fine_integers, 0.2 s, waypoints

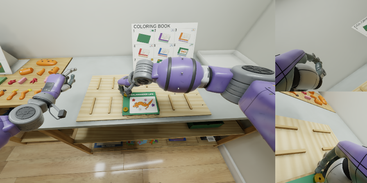R 519 37 42, -1 0 -100, 74 68 0, 16, tips 14 31 124, 24 62 126, 6 62 125, -10 42 56. L 553 293 114, 75 -8 -66, -66 7 -75, 0, tips 33 -78 95, 29 -110 121, 5 -40 64, -10 -38 59. Base. Head -3 49. Camera 179 -5 458, 65 -4 -76, -6 -100 0
51898,3701,4169,-12611,-28722,41,1623,1437,3104,12447,2439,6227,12566,592,6227,12509,-992,4186,5637,55259,29330,11411,-16377,18215,-8184,0,3254,-7824,9475,2898,-10990,12113,528,-4045,6397,-969,-3755,5865,0,0,0,-604,8619

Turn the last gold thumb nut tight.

52039,3774,4174,-18950,-24970,17,172,1679,4483,12052,2256,5361,12284,594,5711,12293,-990,4183,5631,55277,29333,11390,-16378,18212,-8181,0,3249,-7827,9480,2905,-10958,12116,528,-3995,6421,-967,-3758,5857,-6,1,0,-618,8618
